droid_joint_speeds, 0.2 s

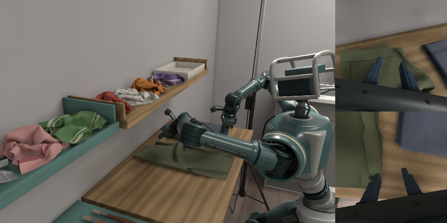R joints 124 37 -112 121 -79 78 46, 395 -133 895, 19 -7 -98, 53 -83 16, 45. L joints 108 30 -112 93 -120 46 62, 637 78 902, 72 -22 -65, -33 -94 -4, 37. Torso joints 247. Base. Camera -111 1175 1509, 52 -79 -33, -83 -55 1

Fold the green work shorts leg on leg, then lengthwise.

[0.02, -0.68, -0.07, -0.19, 0.03, 0.28, 0.70, 0.59, -0.14, -0.14, 0.04, -0.27, -0.11, -0.06, 0.11, 0.66, 0.000, 0.000, 0.000, 0.00]
